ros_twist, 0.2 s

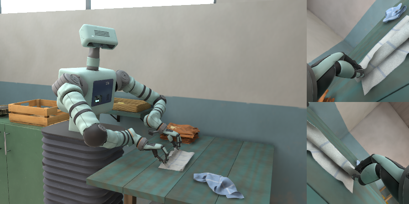R 477 -50 829, 53 2 -85, 85 5 53, 0, tips 13 34 103, 18 46 104, 4 47 104. L 466 167 830, 33 4 -94, -94 -11 -34, 0, tips 13 -34 106, 18 -43 106, 3 -40 106. Base. Camera 926 -1256 1324, -39 91 -16, 92 40 3

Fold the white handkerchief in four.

right_twist: {linear: {x: 0.009, y: -0.001, z: -0.008}, angular: {x: 0.00, y: -0.06, z: 0.00}}
right_gripper: {position: 0.000}
right_thumb: {thumb_x: 0.000, thumb_y: 0.000, thumb_z: 0.000}
right_index: {index_x: 0.000, index_y: 0.000, index_z: 0.000}
right_middle: {middle_x: 0.000, middle_y: 0.000, middle_z: 0.000}
left_twist: {linear: {x: 0.009, y: -0.002, z: -0.008}, angular: {x: 0.00, y: -0.06, z: 0.00}}
left_gripper: {position: 0.000}
left_thumb: {thumb_x: 0.000, thumb_y: 0.000, thumb_z: 0.000}
left_index: {index_x: 0.000, index_y: 0.000, index_z: 0.000}
left_middle: {middle_x: 0.000, middle_y: 0.000, middle_z: 0.000}
cmd_vel: {linear: {x: 0.000, y: 0.000}, angular: {z: 0.00}}
